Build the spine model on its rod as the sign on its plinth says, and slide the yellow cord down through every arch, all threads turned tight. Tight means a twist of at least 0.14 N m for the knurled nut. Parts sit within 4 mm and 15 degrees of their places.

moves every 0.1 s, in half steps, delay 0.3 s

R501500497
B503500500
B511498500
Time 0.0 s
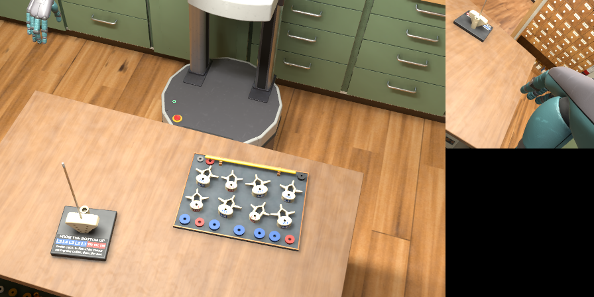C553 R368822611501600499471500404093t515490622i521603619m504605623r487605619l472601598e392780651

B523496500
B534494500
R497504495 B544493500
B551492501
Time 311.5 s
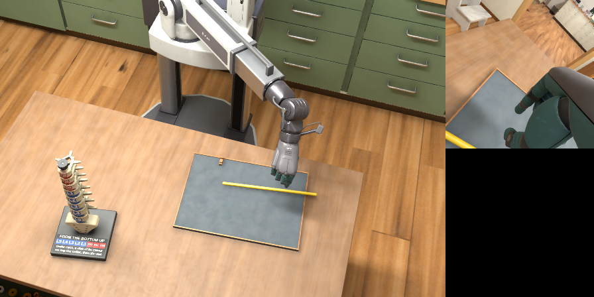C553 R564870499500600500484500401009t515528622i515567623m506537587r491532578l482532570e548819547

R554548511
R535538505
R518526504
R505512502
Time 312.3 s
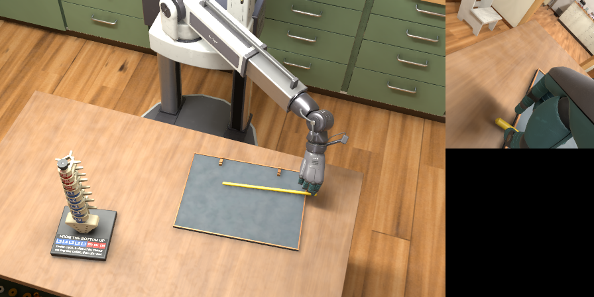C553 R585887503501600499485500401009t515528622i515567623m506537587r491532578l482532570e568835550

hold
R498498497
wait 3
R500510500
R501522502
R501532502
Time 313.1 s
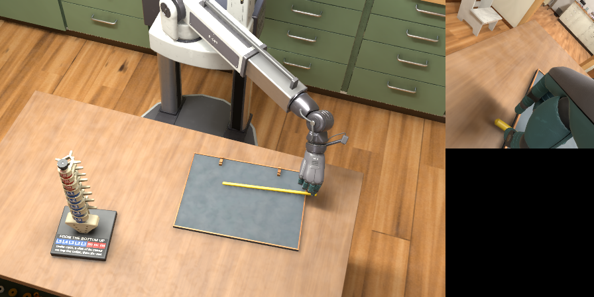C553 R585887503501600499485500401009t515528622i515567623m506537587r491532578l482532570e568835550

R500534500
R499528498
R499516498
R497508499
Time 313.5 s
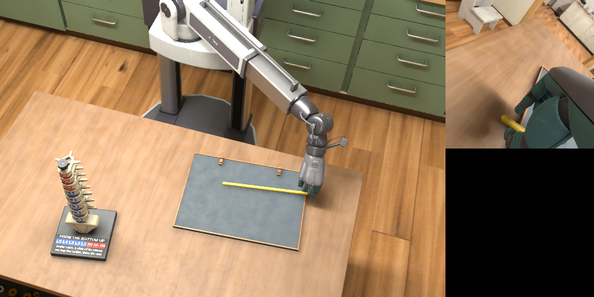C553 R586892503501600499485500401009t515528622i515567623m506537587r491532578l482532570e568838550

hold
hold
R499498498
hold
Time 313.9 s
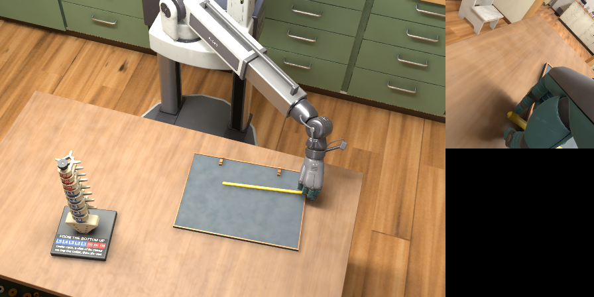C553 R586896503501600499485500401009t515528622i515567623m506537587r491532578l482532570e569842550

hold
Rt500504500i500499500
Rt500506500i500497500
hold
Rt500505500i500496500
Rt500504500i501496500
Rt500504500i501495499
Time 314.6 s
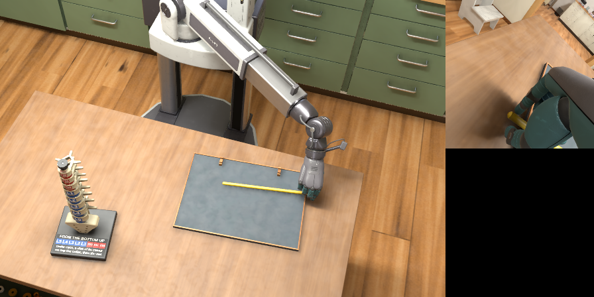C553 R586895503501600499485500401004t515532622i515566623m506537587r491532578l482532570e569842550

Rt500504500i501495499
Rt500504500
Rt500502499i500501500
Rt500507497i500496499m500499498r500499498l501500499
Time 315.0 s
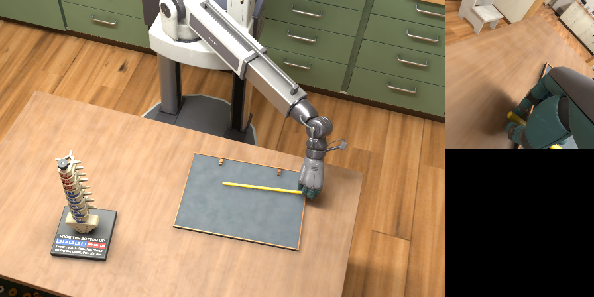C553 R586895503501600499485500401000t515537622i516561622m506537587r491532578l482532570e569842550

Rt501511495i501491498m500498496r500499496l502499496
Rt501512495i502488497m500498496
R497494499501500497500i502488497m500498496r500499496l502499496
R496484500501500493500t501512495i502486496m500498496r500499496l502499496
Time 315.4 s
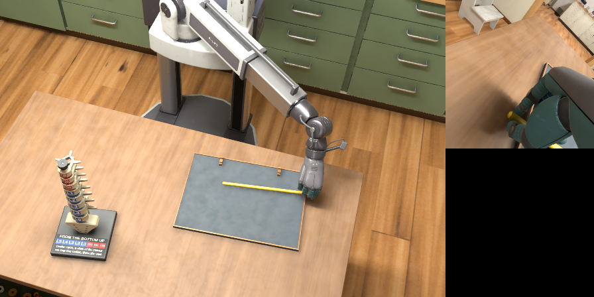C553 R586895503501600499485500401000t515539622i516561622m506536586r491531578l482532570e569842550

R493468499500500488500m500498496r500499496l501499496
R490454499499500482500t501513495i502488496m500498496r500499496l501499496
R486438499498500476500m500499496r500499496l501500496
R481424499498500471500m500499496r500499496
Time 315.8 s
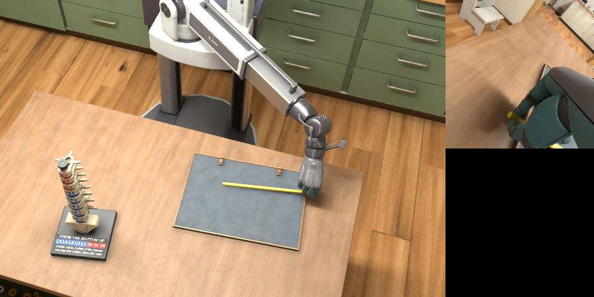C553 R586893504504600500485500401000t515539621i516559622m506534582r492530574l484530564e568841550

R472412500499500466500m500499496r500499496
R465408499499500462500m501499496r500499496l500500498
R455406498498502460500m501499496r500500496
R450408496498502460500m500499496r500500496l500501499
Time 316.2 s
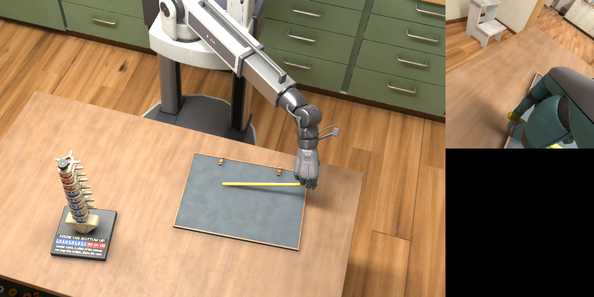C553 R584879504522598498485501401000t515539622i517559622m506533578r492529570l484530560e559831552

R442410496500502459500m500499496r500500496l500501499
R437414494501500461500
R430418494501502461500m500500497r500500497
R425424494502502460500
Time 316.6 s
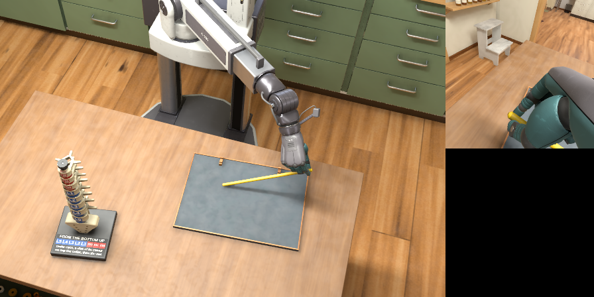C553 R576859503549587496485504401000t515539622i517559621m507532574r492529566l483530557e541819554

R420428492502502460500
R418432489502502460500
R412438487502504460500
R410440487502506460500
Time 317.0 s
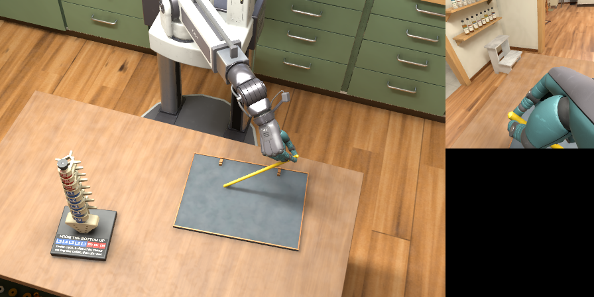C553 R562842503572570496486509401000t515539621i517559622m507532571r492528564l483531556e520811556

R404444485503506461500
R402446484503506461500
R400448481503508461500
R400448481503512464500
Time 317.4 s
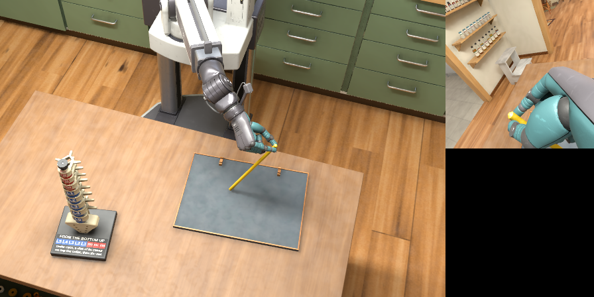C553 R544827501588547494486514402000t515539621i517559622m507532570r492528564l483531556e499807556

R400448481503514469500t503513495
R402444482503516473500
R405438482502518478500
R409434485499518482500
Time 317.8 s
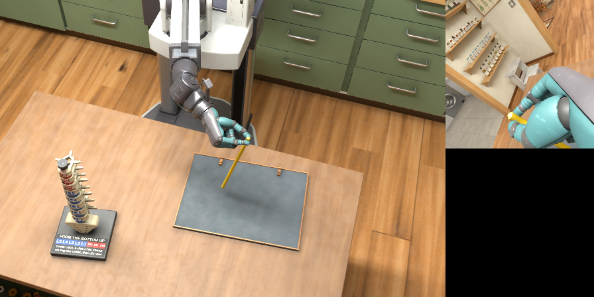C553 R524816497597523488483520403000t514539621i517559622m507532570r492528564l483531556e480807555

R412430487499520487500
R414426486499522489500
R415422488496522493500
R418422489495522496500
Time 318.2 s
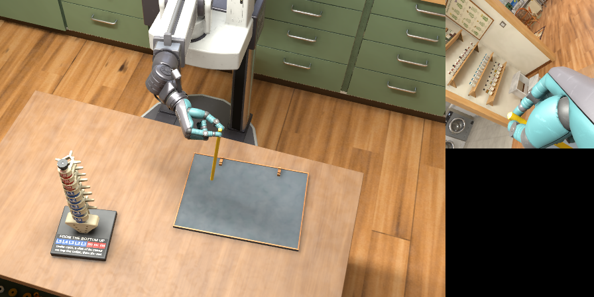C553 R504802494597508476475523406000t515539622i517559622m507532570r492528564l483531556e467801557

R418422489495522496500
R418420489495522498500
R418418489496522500500
R420418488496524500500
